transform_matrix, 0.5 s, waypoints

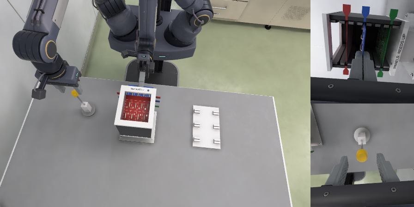R 525 -249 1072, 0 0 -100, 0 -100 0, 50. L 451 -17 1002, 100 0 0, 0 0 -100, 0. Base. Camera 795 41 1665, -39 1 -92, -9 99 4
right matrix: 1.000 0.002 -0.004 0.525 0.002 -1.000 0.002 -0.249 -0.004 -0.002 -1.000 1.072; gripper: 0.050
left matrix: 0.003 0.002 1.000 0.451 -1.000 0.000 0.003 -0.017 0.000 -1.000 0.002 1.002; gripper: 0.000
base: 0.000 0.000 0.000

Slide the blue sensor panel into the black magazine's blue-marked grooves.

right matrix: 1.000 0.001 0.000 0.525 0.001 -1.000 0.000 -0.249 0.000 0.000 -1.000 1.072
left matrix: 0.001 -0.002 1.000 0.510 -1.000 0.010 0.001 -0.018 -0.010 -1.000 -0.002 1.001
